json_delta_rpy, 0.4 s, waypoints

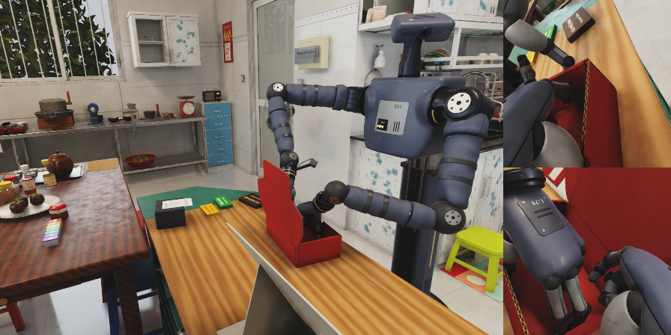R 484 -85 805, -1 30 -96, 83 53 15, 46, tips 7 4 120, 15 87 120, 7 44 74, -9 40 66, -21 39 60. L 451 -36 764, 3 -12 -99, -21 97 -13, 96, tips 15 12 123, 24 -103 124, 6 -106 126, -10 -40 66, -21 -39 59. Base. Camera 1054 769 1299, -42 -86 -29, -89 45 -3

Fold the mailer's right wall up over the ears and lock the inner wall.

{"right": {"position": {"x": 2.5, "y": 11.9, "z": -1.5}, "rotation": {"roll": 1.4, "pitch": -0.5, "yaw": -1.0}, "grip": 0.32, "thumb": {"thumb_x": 24.2, "thumb_y": 14.1, "thumb_z": -4.0}, "index": {"index_x": 0.0, "index_y": 0.1, "index_z": 0.0}, "middle": {"middle_x": 0.0, "middle_y": 0.0, "middle_z": 0.8}, "ring": {"ring_x": -0.5, "ring_y": -0.1, "ring_z": 0.1}, "little": {"little_x": -0.3, "little_y": 0.4, "little_z": -0.3}}, "left": {"position": {"x": -3.1, "y": -12.9, "z": 0.2}, "rotation": {"roll": 0.3, "pitch": 0.3, "yaw": -1.2}, "thumb": {"thumb_x": 0.9, "thumb_y": 0.0, "thumb_z": -1.0}, "index": {"index_x": 1.9, "index_y": -14.0, "index_z": -5.4}, "middle": {"middle_x": 2.8, "middle_y": -16.6, "middle_z": -5.7}, "ring": {"ring_x": 0.0, "ring_y": -0.1, "ring_z": -0.6}, "little": {"little_x": 0.5, "little_y": -0.1, "little_z": -0.6}}, "base": {"forward": -0.1, "left": 0.0, "turn_left": 0.0}}
